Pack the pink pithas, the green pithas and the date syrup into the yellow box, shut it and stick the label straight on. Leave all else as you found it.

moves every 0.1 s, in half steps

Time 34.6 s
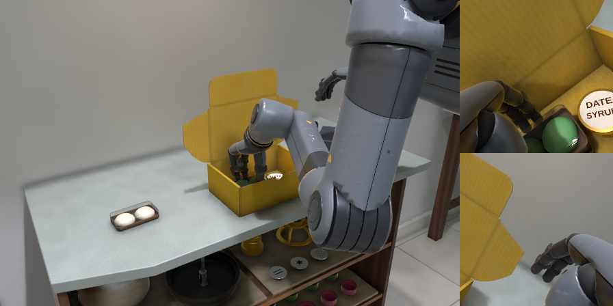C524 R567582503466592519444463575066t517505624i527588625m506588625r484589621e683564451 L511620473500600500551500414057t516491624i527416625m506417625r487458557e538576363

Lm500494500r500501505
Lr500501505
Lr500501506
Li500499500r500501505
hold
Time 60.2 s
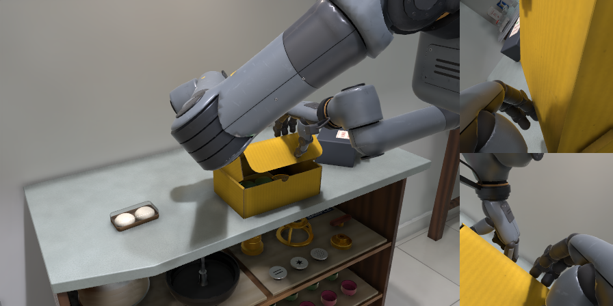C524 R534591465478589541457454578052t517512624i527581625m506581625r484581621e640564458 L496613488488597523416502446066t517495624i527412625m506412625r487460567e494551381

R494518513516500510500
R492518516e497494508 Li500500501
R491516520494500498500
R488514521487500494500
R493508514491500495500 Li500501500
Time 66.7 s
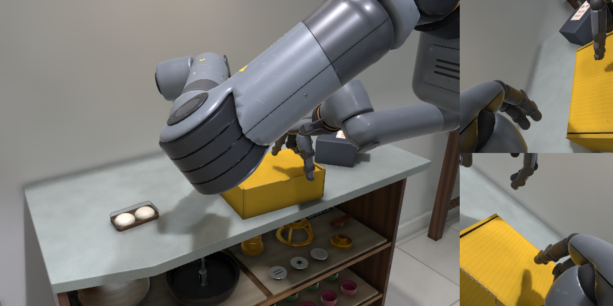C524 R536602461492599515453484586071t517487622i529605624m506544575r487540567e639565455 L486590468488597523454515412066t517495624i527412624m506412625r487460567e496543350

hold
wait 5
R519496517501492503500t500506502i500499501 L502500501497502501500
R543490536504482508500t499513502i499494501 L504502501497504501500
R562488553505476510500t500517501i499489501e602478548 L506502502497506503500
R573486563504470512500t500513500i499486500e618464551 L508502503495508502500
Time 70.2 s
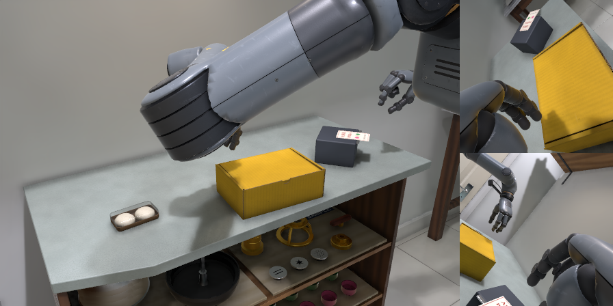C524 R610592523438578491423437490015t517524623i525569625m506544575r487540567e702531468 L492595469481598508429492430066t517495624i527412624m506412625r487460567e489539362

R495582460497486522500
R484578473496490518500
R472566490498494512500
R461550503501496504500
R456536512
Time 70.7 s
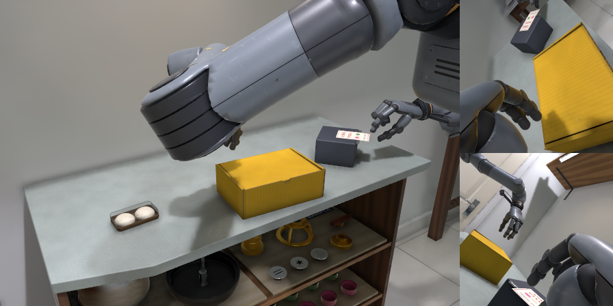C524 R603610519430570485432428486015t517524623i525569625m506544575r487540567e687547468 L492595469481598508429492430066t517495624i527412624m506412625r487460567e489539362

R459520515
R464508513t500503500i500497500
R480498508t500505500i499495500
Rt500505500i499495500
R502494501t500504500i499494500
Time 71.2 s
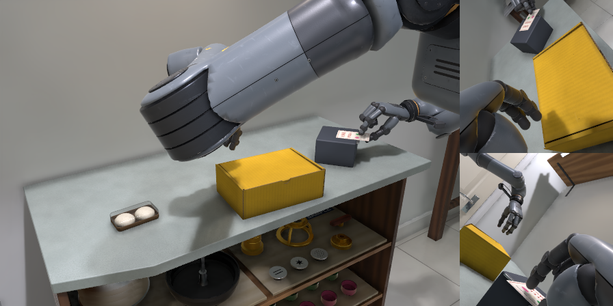C524 R597611521430570485431429485008t517529623i525564625m506544575r487540567e679549471 L492595469481598508429492430066t517495624i527412624m506412625r487460567e489539362

R503492499t500504500i499494500
R503492499t500504500i499494500
R503494499t500504500i499494500
R502494501t500504500i499494500
R502494501t500504500i499493500
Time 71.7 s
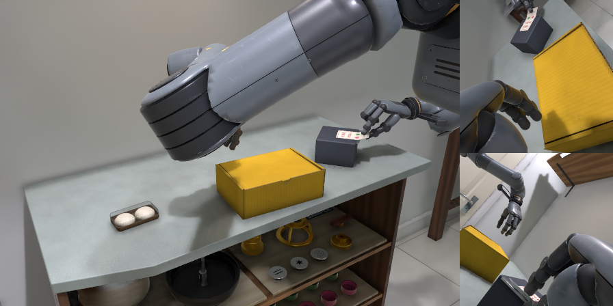C524 R598609521430570485431429486000t517534624i524555626m506544575r487540567e681548470 L492595469481598508429492430066t517495624i527412624m506412625r487460567e489539362

R503494499t500504500
R503494499t500501500
Rt501505498i500494497m500500499r500500499
Rt501508497i499491496m500500497r500500497
hold
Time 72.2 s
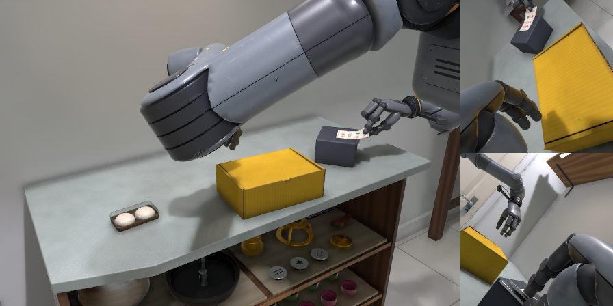C524 R598609521430570485431429486000t517536623i524552625m506544573r487540565e682548470 L492595469481598508429492430066t517495624i527412624m506412625r487460567e489539362

Rt501508498m500500497r500500497
R504498499m500500497r500500497
R515484494m500500497r500500497
R527470490m500500497r500500497
R530458487t500502499i500497499m500500497r500500497
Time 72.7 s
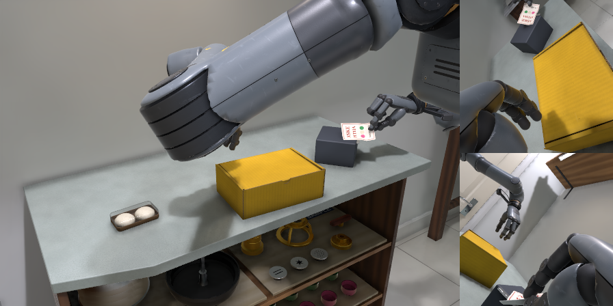C524 R601604520430570485431429486000t517539623i524549624m506544569r487540560e687546470 L492595469481598508429492430066t517495624i527412624m506412625r487460567e489539362

R525448488m500500497r500501498
R513434486497504497500
R498426482495508490500t501500500i500499500r500501500
R474438478496514482500t501501500m500500501r500500501
R452462475495520477500m500500502r500500502
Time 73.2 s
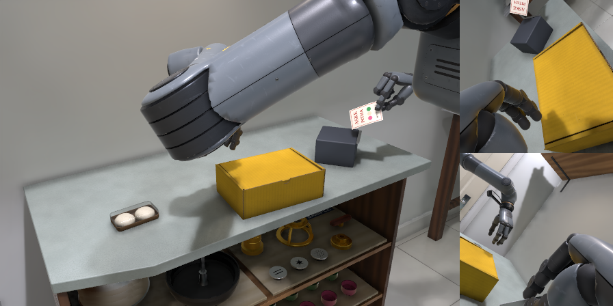C524 R602589516435575488425434492000t516538623i524549624m506544566r487541559e702534466 L492595469481598508429492430066t517495624i527412624m506412625r487460567e489539362

R440476473493524477500i500499500
R435482474493526477500t501503499
R432486470493528478500t501504499i500498499
R429488467491530482500t501505499i500496499m500500499r500500499
R428492463489532490500m500500498r500501498
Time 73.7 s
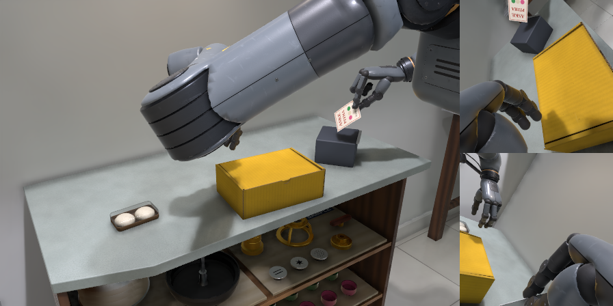C524 R582584507451587497414452520000t516538623i524550625m506544568r487541560e702527469 L492595469481598508429492430066t517495624i527412624m506412625r487460567e489539362

R430496459489534496500t501505498i499494497m500500497
R430502457490534499500r500501498
R432504458491534501500t502507498i500493498m500501498r500501498
R433506456492534506500m500501498
R435504455492534506500
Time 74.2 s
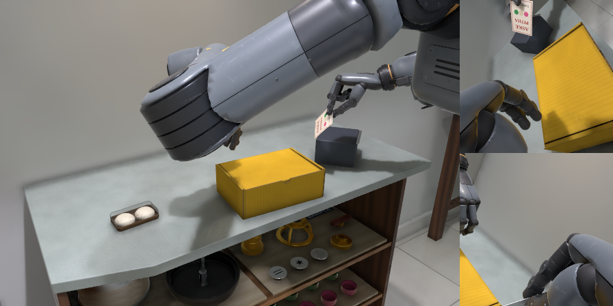C524 R565584497450586503425454547000t516539623i524549624m506545564r486543557e694537471 L492595469481598508429492430066t517495624i527412624m506412625r487460567e489539362

R439506456491532508500r500500499
R441508457492532512500e448588461
R446512460494532517500e449592445
R452512460495530520500t502506498i500494498e451588433
R458512462495528521500e453580422
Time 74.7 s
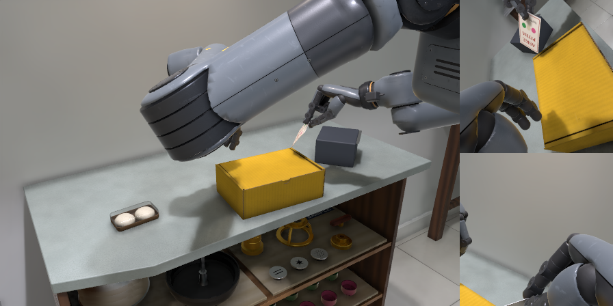C524 R548586485440579514452450572000t516539623i524549625m506545563r486543556e680560459 L492595469481598508429492430066t517495624i527412624m506412625r487460567e489539362

R461514466496526524500t502505499i500495498e455568417
R465516467497524527500m500500501r500500501e456558417
R467516467497524527500t502505499i500497499m500500502r500499502e458546424
R471516469497524527500t502504499i500499500m500499503r500499503e459534435
R471516469499522527500m500499503
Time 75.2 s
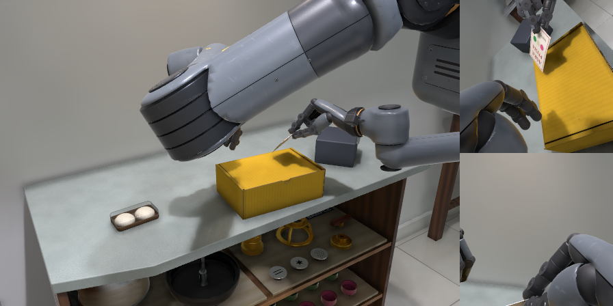C524 R539590477428565526480445581000t516538623i524548624m506545565r487542558e668574439 L492595469481598508429492430066t517495624i527412624m506412625r487460567e489539362

R471516469498522529500m500499503r500499502
R471516469498522529500
R470516471499522527500
R472514471497520527500
R475512474499518523500
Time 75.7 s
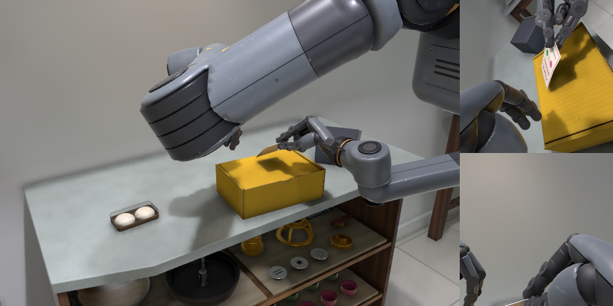C524 R530593469420543542514445583000t516538623i524549624m506544568r487541560e654577430 L492595469481598508429492430066t517495624i527412624m506412625r487460567e489539362

R481510481499514516500
R491504490499506510500
R499500497
R502500501500500500500
hold
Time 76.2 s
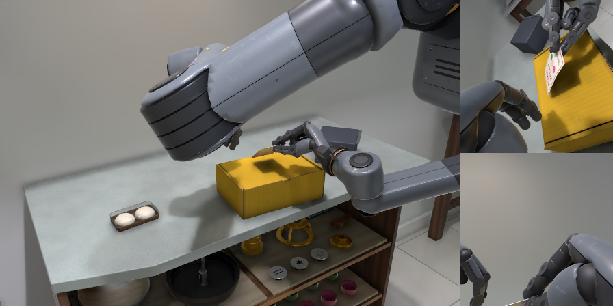C524 R528594467419538546521447582000t516538623i524549624m506544568r487541560e648577427 L492595469481598508429492430066t517495624i527412624m506412625r487460567e489539362

R501502503 L502500501
R504518508497492501500 L514504507
R508532513492486504500 L531508515
R509532511482490498500 L549512523
R504524506472496490500 L560516527
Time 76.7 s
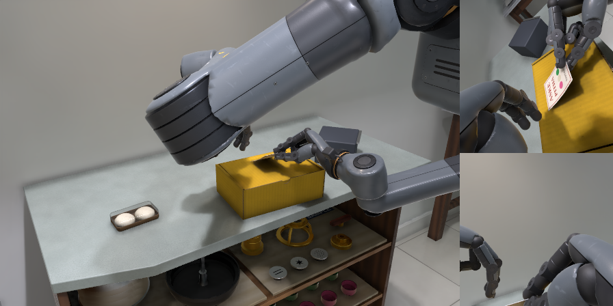C524 R529600469417542536515455588000t516538623i524549624m506544568r487541560e651577430 L500597473481598508429492430066t517495624i527412624m506412625r487460567e490542365

R501520498468498487500t502504498r500500501 L561522521
R500522494469500485500 L555528512
R502520494471500486500 L543526504
R501518496476500490500t502505499 L532522500
R501510498487500494500 L520524496
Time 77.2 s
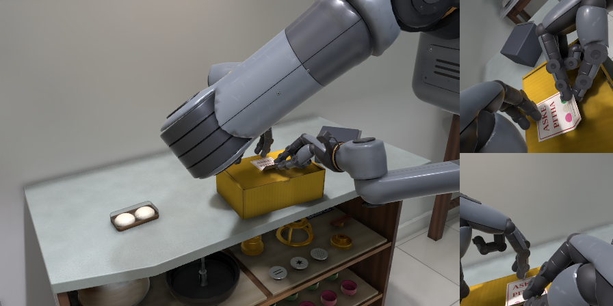C524 R530606468423559523511477597000t516538623i524549624m506544568r487541561e652578421 L512604475481598508429492430066t517495624i527412624m506412625r487460567e493548368

L509526492
R500500500 L502522494
L499516496
Li500499501
L499514497
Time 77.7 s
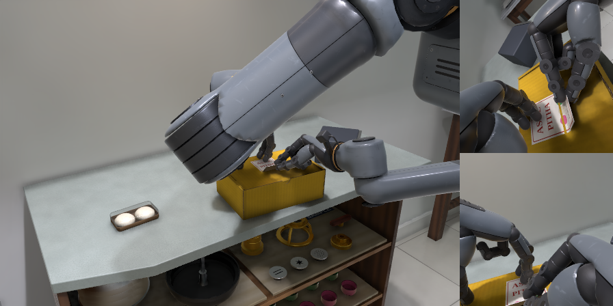C524 R530607468423560523511477597000t516538623i524549625m506544568r487541561e651578421 L513606475482598510429494430065t517495624i527414624m506412625r487460567e494549367

Li500498501
hold
Rt501502499i500498499
Rt501501500i500499500 Li500496500
Rt500499500i500501500
Rt500499500i500502501 Li500495500
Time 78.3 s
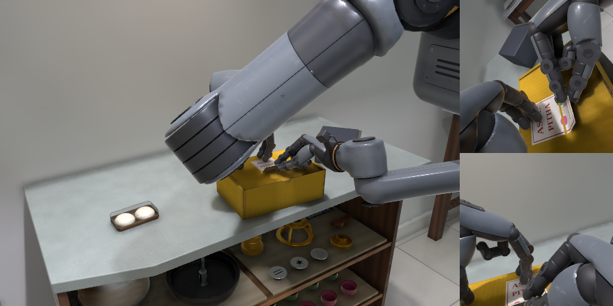C524 R530607468423560523511477597000t515537623i524549624m506544568r487541561e652578421 L513606475482598510429494430065t517495624i527414625m506412625r487460567e494549367

Rt500498500i500503501
Rt501498500i500504501
Rt501493500i501510501m500500501r500500501 Li501494500
Rt502489500i501512500m500500504r500499503
Rt503488501m500500505r500499504
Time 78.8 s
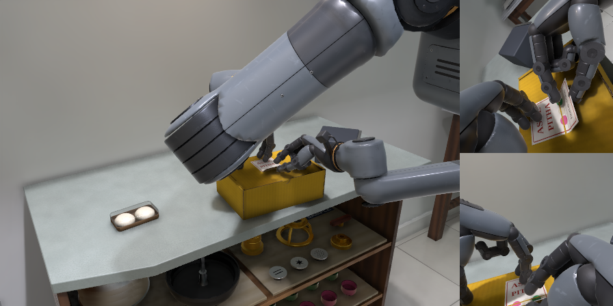C524 R530607468423560523511477597002t515533622i525558625m506543571r487540563e651578421 L513606475482598510429494430065t517495624i527414625m506412625r487460567e494549367

Rt503488501m500500504r500499504
Rt503489501i500502500m500500503 Li501493500
R498496493t504490501
R499496489t504491501 Li501492499
R501494485t504491502
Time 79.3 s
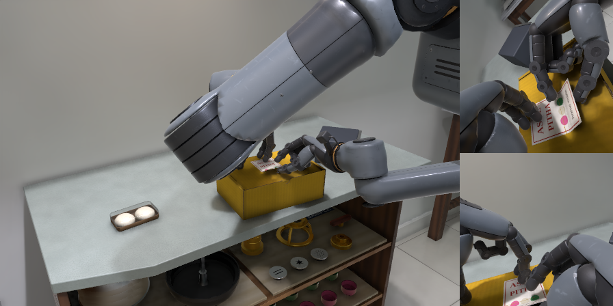C524 R530607468423560523511477597008t516528622i525562625m506543575r487540566e652578421 L513606475483598510429494430065t517495624i527414625m506412625r487460567e494549367

R501494485 Li501491499
R502494488t503493502
Rt499505500
Rt498509499
Rt498509499r500500501 Li501493500
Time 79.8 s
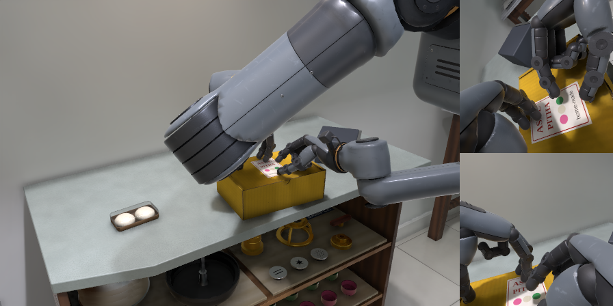C524 R531606466423560522511477597009t518527624i525562625m506543575r487540566e653579420 L513606474482598510429494430066t517495624i527412624m506412625r487460567e494549367

hold
Rt499503500
R499502504 Li501493500
R498502506
R500502506
hold
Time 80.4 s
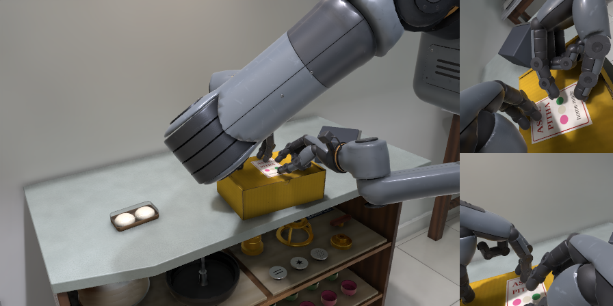C524 R531606466423560523511477597005t517531624i525562625m506543575r487540567e652579420 L513606474482598510429494430066t517495624i527412625m506412625r487460567e494549367

hold
Li501492500
R501500496
R506498487
R512498477
R515496469
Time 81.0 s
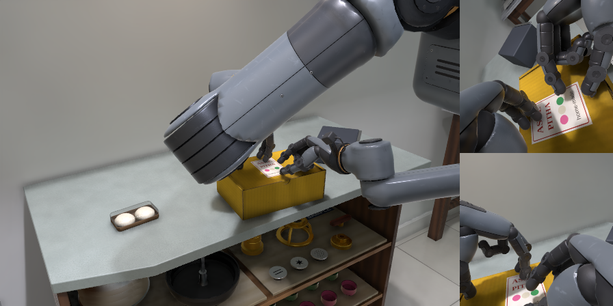C524 R532606463423560522511477597005t517531624i525562625m506543575r487540567e654579418 L513606474482598510429494430066t517495624i527413625m506412625r487460567e494549367

R520492477501500496500t500494500i500506500
R528484493508498490500t500489500i501511500
R540478507514496484500t500484500i501516500 L500506500
R550472513519494481500t500482500i501517500e547498510 L500488500
R557466513522494478500t500482500i502517500e553494512 L505478491
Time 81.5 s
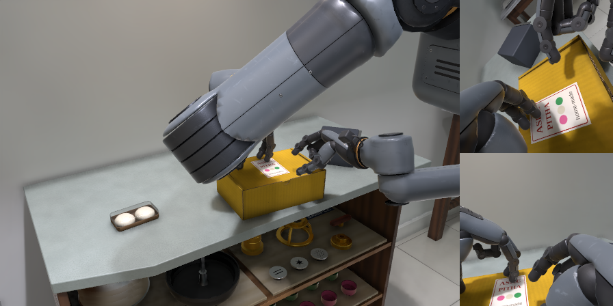C524 R542601461429565527505467594029t517515624i526578625m506543575r487540567e663579416 L513605474482598509429493430069t517495624i528406625m506412625r487460567e494549367

R560464510523494476500t500483500i501516500e552492509 L513482475i500503500
R559464507523494476500 L514502467i499506500
R559464507523494476500 L510520478i499506500
R558466509523494476500 L503524492
R557468513520494477500 L499518502i500502500
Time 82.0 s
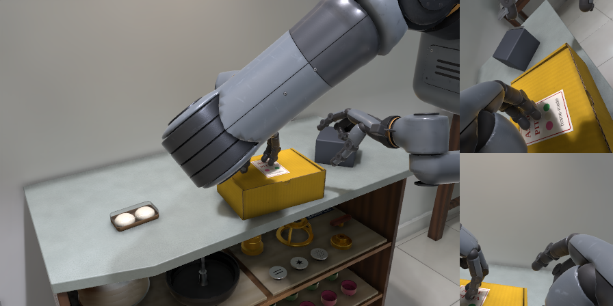C524 R559591464443573538490448585054t516498624i528594625m506543575r487540567e678576418 L515606469481598509429492430067t517495624i527411625m506412625r487460567e494548362

R551472511519494481500 L499510502
R542478508516496484500 L498510499
R525484507510498489500 L496502499
L496486499
R499500502501500498500 L505478487
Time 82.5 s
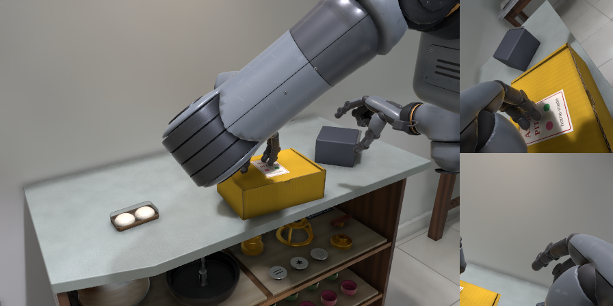C524 R569586466451575545480441578054t516498624i528594625m506543575r487540567e686573420 L515606469481598509429493430066t517495624i527412625m506412625r487460567e494548362

L516482465
L520500460
L513520475
L505526491
L500520500
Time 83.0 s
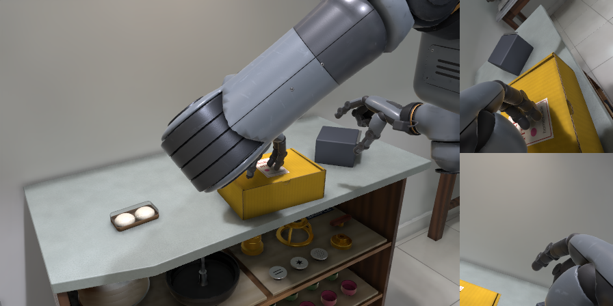C524 R569586466452575545480440578054t516498624i528594625m506543575r487540567e686573420 L518606462481598508429492430066t517495624i527412625m506412625r487460567e495546356

hold
hold
L496494499i500499500
L494468498i500498500
L477446492t500505500i501494500m500495500
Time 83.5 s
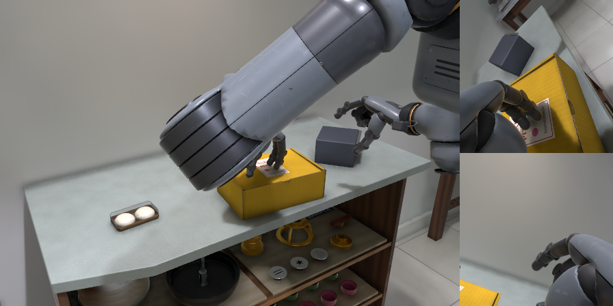C524 R568586466452575545480441578054t516498624i528594625m506543575r487540567e686573420 L518604462481598509429492430066t517495624i527412625m506412625r487460567e494545356

L446442477t500511500i501490500m500489500e484454473
L421452466t500511500m500489500
L408464460i501494500
L402472460
L404474461
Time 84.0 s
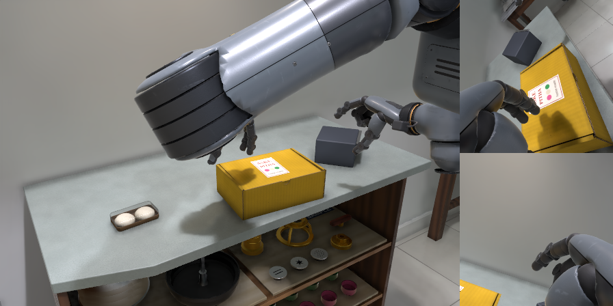C524 R568586466452575545480441578054t516498624i528594625m506543575r487540567e686572420 L497592454481598509429492430090t517507624i528401625m506400625r487460567e491531347

L415476465
L431480472
L456488481
L482496492
L496498499
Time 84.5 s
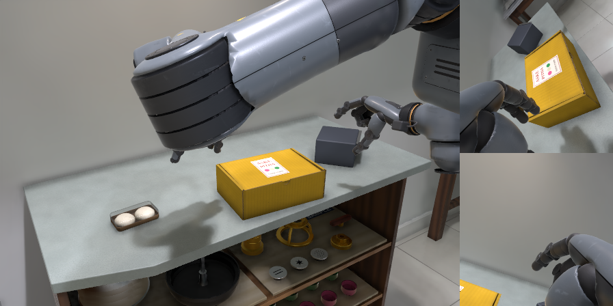C524 R568586466452575545480441578054t516498624i528594625m506543575r487540567e686572420 L482587447481598509429492430090t517507624i528400625m506400625r487460567e492528343

L499500502500500500500
hold
hold
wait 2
R501498498
R501498496
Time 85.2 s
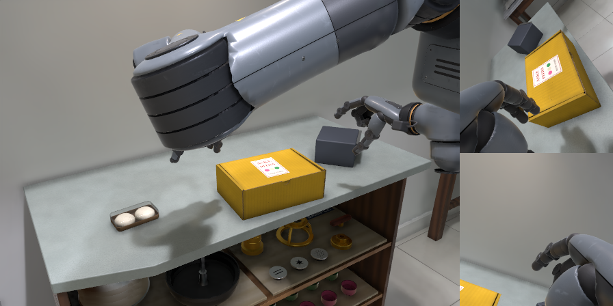C524 R568586466452575545480441578054t516498624i528594625m506543575r487540567e686572420 L481587447481598509429492430090t517507624i528400625m506400625r487460567e492528343

hold
hold
hold
hold
hold
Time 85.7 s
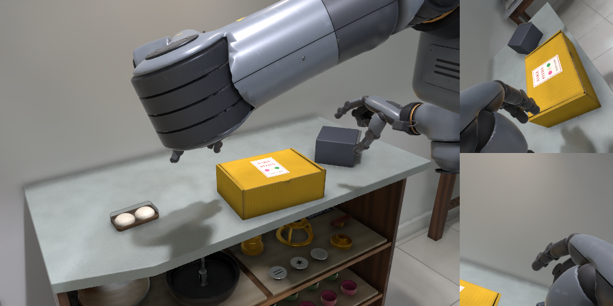C524 R568586465452575545480441578054t516498624i528594625m506543575r487540567e686572420 L481587447481598509429492430090t517507624i528400625m506400625r487460567e492528343

hold
hold
hold
hold
hold
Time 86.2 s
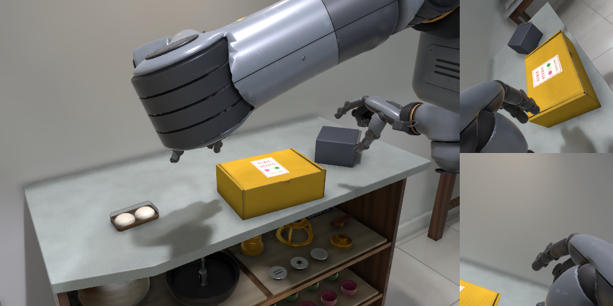C524 R568586465452575545480441578054t516498624i528594625m506543575r487540567e686572420 L481587447481598509429492430090t517507624i528400625m506400625r487460567e492528343

done
